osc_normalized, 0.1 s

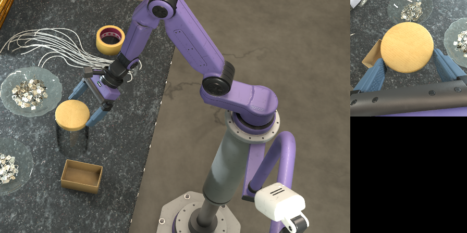R 494 77 184, 48 47 -74, 71 -71 1, 93. Camera 244 978 1659, -1 -54 -84, -97 -19 14

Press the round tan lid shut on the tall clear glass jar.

[0.003, -0.002, -0.013, 0.000, 0.000, 0.000, -0.76]
